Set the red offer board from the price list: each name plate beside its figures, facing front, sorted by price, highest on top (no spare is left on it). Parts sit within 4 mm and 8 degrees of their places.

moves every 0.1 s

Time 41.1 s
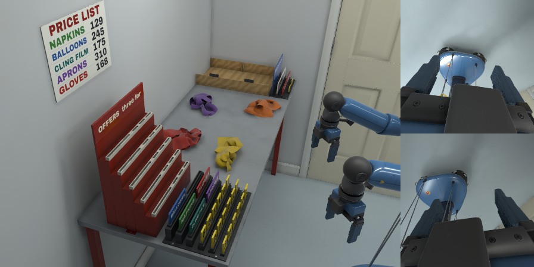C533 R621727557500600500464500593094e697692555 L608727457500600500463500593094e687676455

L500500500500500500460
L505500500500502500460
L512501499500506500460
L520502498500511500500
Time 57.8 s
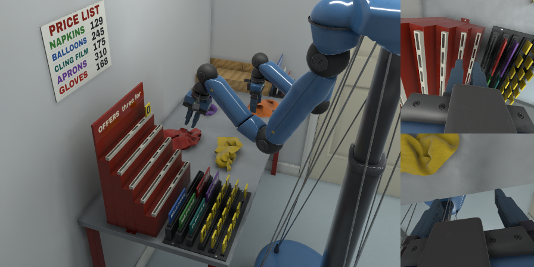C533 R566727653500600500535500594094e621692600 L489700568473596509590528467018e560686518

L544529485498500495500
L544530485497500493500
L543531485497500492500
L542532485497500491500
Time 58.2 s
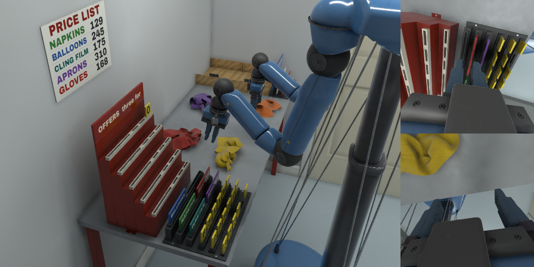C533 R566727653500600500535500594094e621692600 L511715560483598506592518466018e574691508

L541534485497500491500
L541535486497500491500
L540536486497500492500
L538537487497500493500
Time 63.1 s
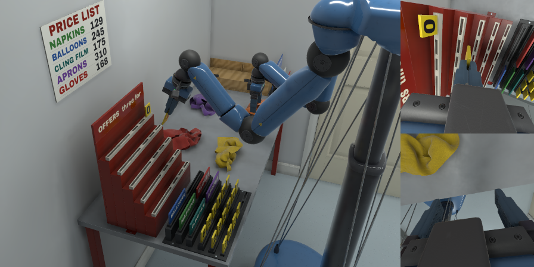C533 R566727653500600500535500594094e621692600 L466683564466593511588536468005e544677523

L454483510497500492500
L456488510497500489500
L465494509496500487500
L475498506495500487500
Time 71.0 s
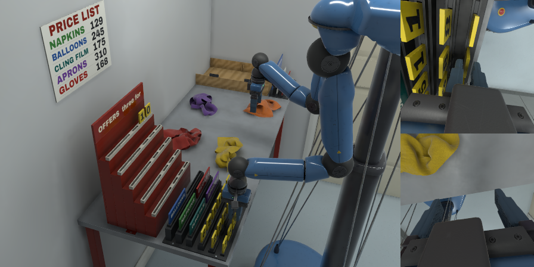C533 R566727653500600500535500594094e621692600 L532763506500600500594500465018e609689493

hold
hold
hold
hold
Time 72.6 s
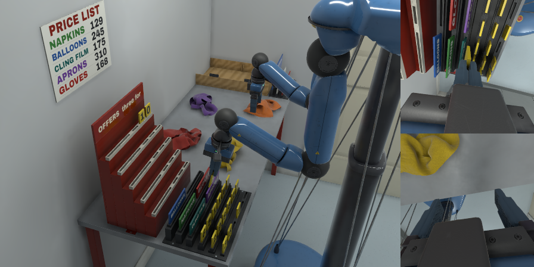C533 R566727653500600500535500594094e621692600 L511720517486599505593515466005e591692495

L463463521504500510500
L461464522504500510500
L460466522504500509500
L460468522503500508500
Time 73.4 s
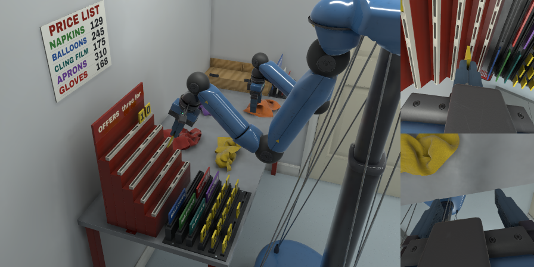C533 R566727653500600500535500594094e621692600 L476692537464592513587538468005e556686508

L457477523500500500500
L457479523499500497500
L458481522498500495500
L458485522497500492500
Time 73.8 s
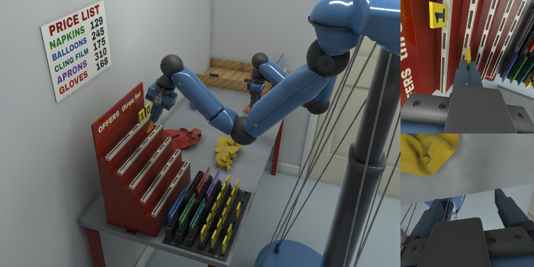C533 R566727653500600500535500594094e621692600 L454682548470595511589532467005e535674517

L461489520496500489500
L469494516495500487500
L476499512495500486500
L482502508495500488500
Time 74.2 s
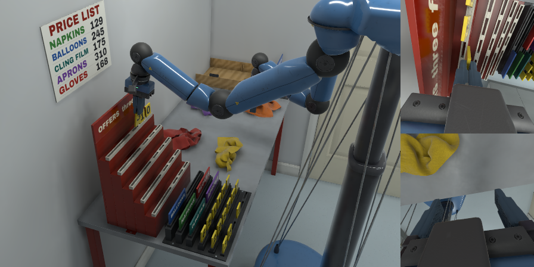C533 R566727653500600500535500594094e621692600 L442680555487599504593513466005e517654525

L488504505496500490500
L492508503497500492500
L494509502499500495500
L498506501
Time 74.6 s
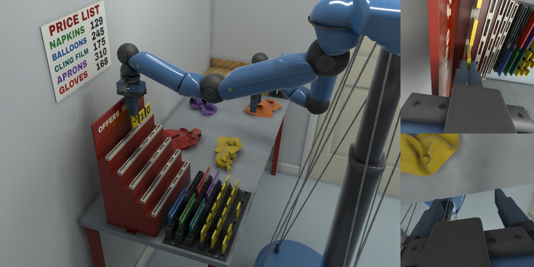C533 R566727653500600500535500594094e621692600 L437683557500600500594500465005e510641527

L500502500500500500500
hold
hold
L500500500
L500503499
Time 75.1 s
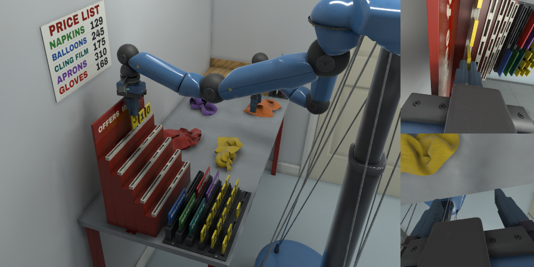C533 R566727653500600500535500594094e621692600 L437683557500600500594500465005e510641527

L500505499
L501505499
L501505500
L500506500
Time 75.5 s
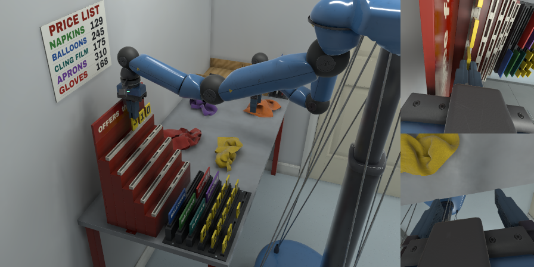C533 R566727653500600500535500594094e621692600 L437686557500600500594500465005e510642527

L500505500
L500505500
L500505500
L501503500
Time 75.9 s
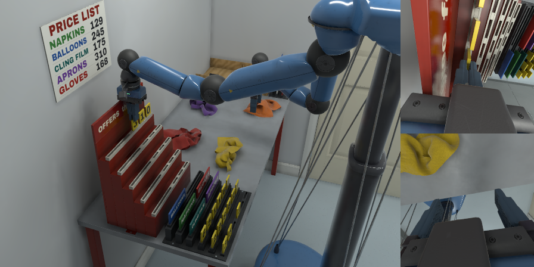C533 R566727653500600500535500594094e621692600 L437688557500600500594500465005e510642527

hold
hold
L500500500500500500500
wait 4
L500500500500500500513
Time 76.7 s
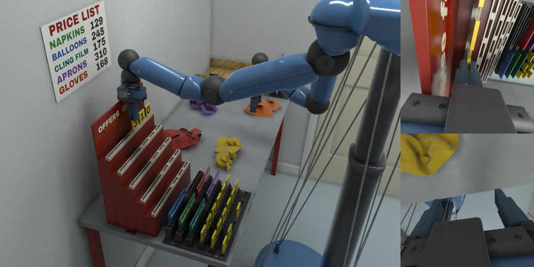C533 R566727653500600500535500594094e621692600 L437688557499600500594501465005e511643527

hold
hold
hold
L500497500
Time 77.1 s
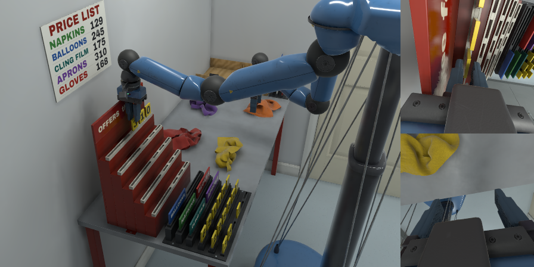C533 R566727653500600500535500594094e621692600 L437688557499600500594501465018e511643527

L501492500
L503487499501500502500
L508486498502500505500
L516491496503500508500
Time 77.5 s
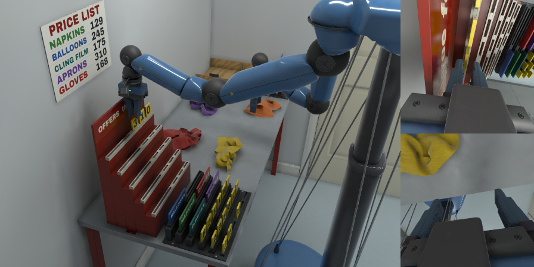C533 R566727653500600500535500594094e621692600 L439683556496600502594505466018e513646526

L525501493504500510500
L532511491504500511500
L537519490503500509500
L540525489502500506500
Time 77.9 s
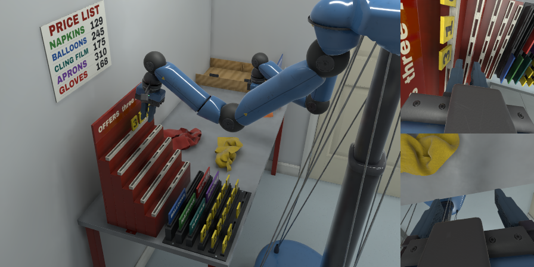C533 R566727653500600500535500594094e621692600 L449686553481598507592520466018e528667521

L541530489
L540533490499500499500
L539533490499500497500
L539534490498500495500
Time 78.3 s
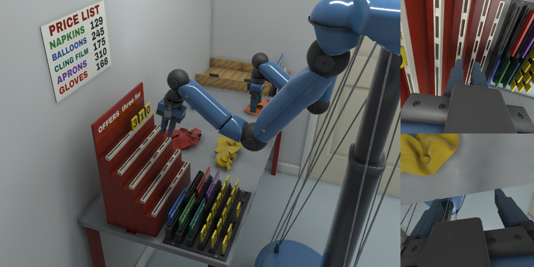C533 R566727653500600500535500594094e621692600 L467699549479597507591523466018e546681515

L538535490497500493500
L537536490497500492500
L537537491497500492500
L536538491497500491500
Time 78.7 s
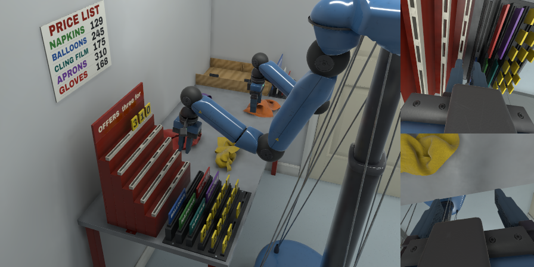C533 R566727653500600500535500594094e621692600 L486717544490599503593510466018e559687510

L535538491497500492500
L534539491498500494500
L532540491499500496500
L529539492
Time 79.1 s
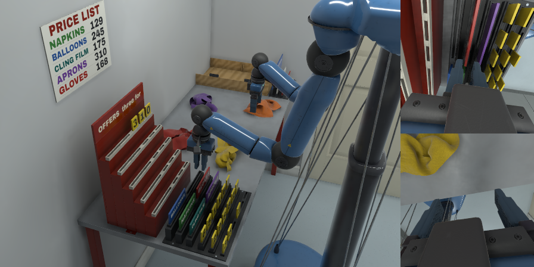C533 R566727653500600500535500594094e621692600 L501734540500600500594500466018e571691504

L525538493
L519534495
L511524497
L504514499
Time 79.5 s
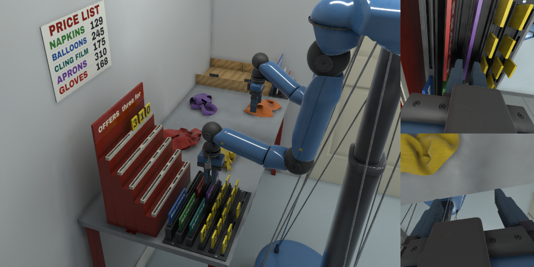C533 R566727653500600500535500594094e621692600 L510749538500600500594500466018e580692500

L501506500
hold
hold
L500506500
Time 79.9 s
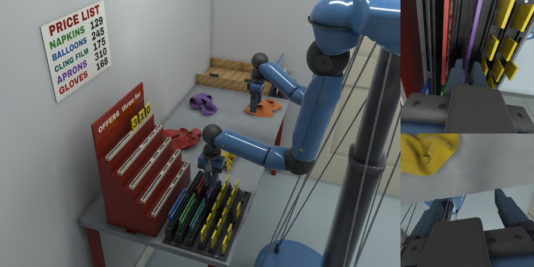C533 R566727653500600500535500594094e621692600 L510750538500600500594500466018e580692500

L500512500
L500510500
hold
hold
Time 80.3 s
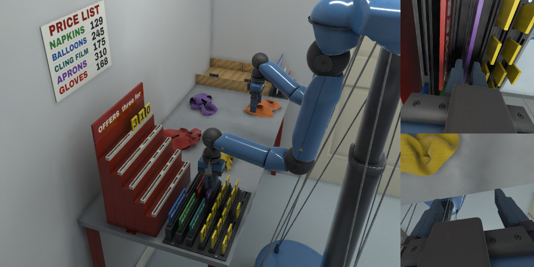C533 R566727653500600500535500594094e621692600 L510754538500600500594500466018e580692500

L500500500500500500482
hold
hold
hold
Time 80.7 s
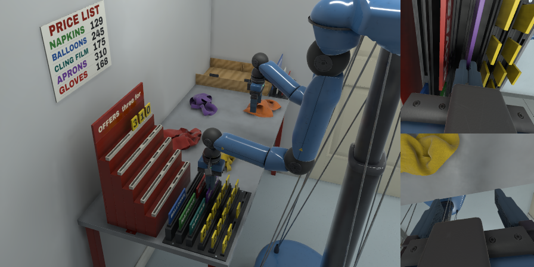C533 R566727653500600500535500594094e621692600 L510754538500600500594500466006e580692500

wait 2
L500499500
L500493500
L500484500
L497472500
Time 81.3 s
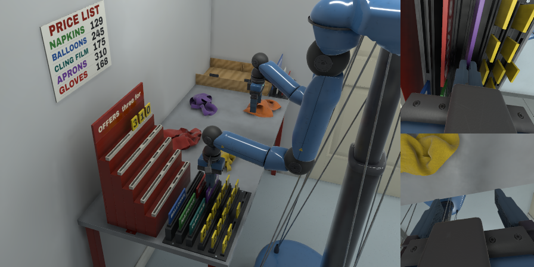C533 R566727653500600500535500594094e621692600 L510751538500600500594500466005e580692500

L492461499
L485454497500500502500
L479453495501500504500
L474454493502500507500
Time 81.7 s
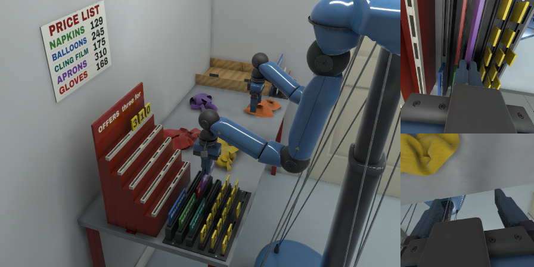C533 R566727653500600500535500594094e621692600 L505735537497600500594503465005e576691502

L471456492503500509500
L469458492504500509500
L466459492504500510500
L463461491503500510500
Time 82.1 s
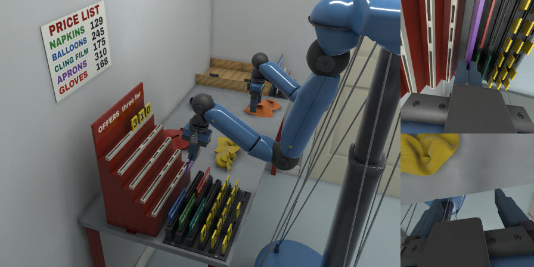C533 R566727653500600500535500594094e621692600 L490713533482598506592519466005e567690504

L462463491503500509500
L460464491503500508500
L458466491503500507500
L458468491502499506500
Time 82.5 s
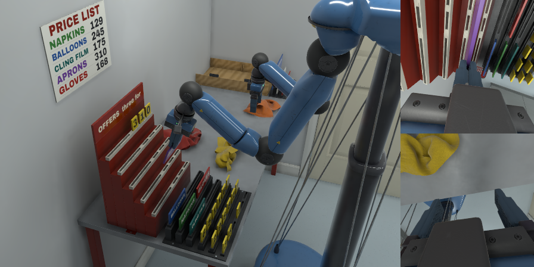C533 R566727653500600500535500594094e621692600 L474699529472595510589530467005e553686505

L457470491501499504500
L456472492
L455475492499500499500
L454478492498500496500
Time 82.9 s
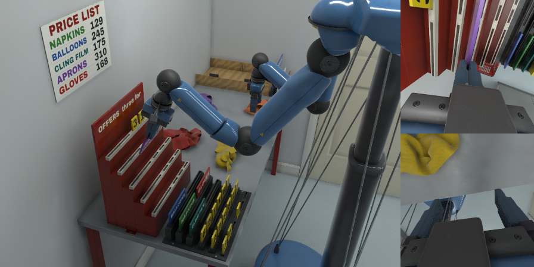C533 R566727653500600500535500594094e621692600 L455686526468594511588534468005e535676506

L455482494497500493500
L459487496496500489500
L464493497495500487500
L471498498495500488500
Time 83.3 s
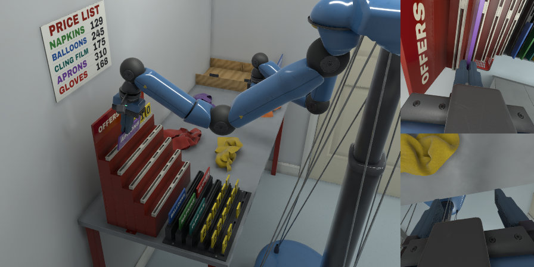C533 R566727653500600500535500594094e621692600 L434679523484599505593517466005e514656508

L476503499496500489500
L481506499497500491500
L487509499497500494500
L494509500498500496500
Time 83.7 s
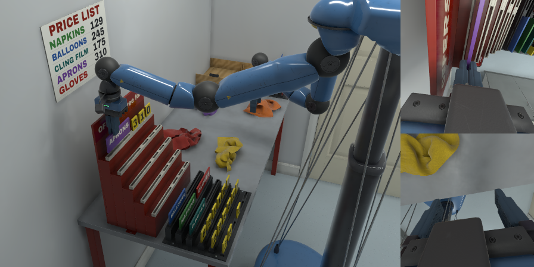C533 R566727653500600500535500594094e621692600 L425682522498600500594501466005e504638510

hold
L500500500
hold
hold
L501501500
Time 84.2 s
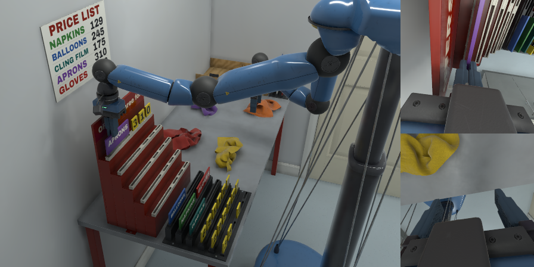C533 R566727653500600500535500594094e621692600 L424683522500600499594500466005e503635510

L501504500
L500505500
L500505500
L500505500
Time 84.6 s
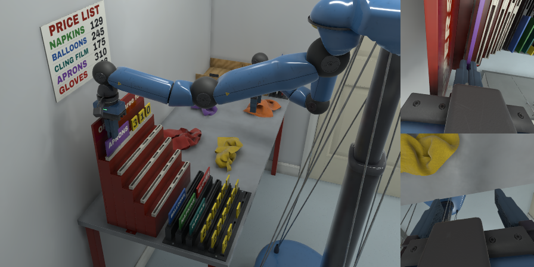C533 R566727653500600500535500594094e621692600 L424685522500600499594500466005e503636510

L500505500
L501505500
L501506500
L500505500
